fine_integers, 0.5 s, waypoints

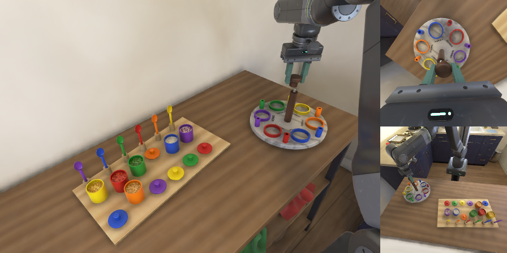R 556 -350 201, 0 1 -100, 52 85 0, 38. Base. Camera 99 313 631, 68 -36 -64, -52 -85 -7
55638,-35019,20083,-8521,-30174,-87,3808,0,0,0

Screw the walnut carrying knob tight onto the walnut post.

55268,-35883,19181,-8077,-30330,14,17,-11,4,0
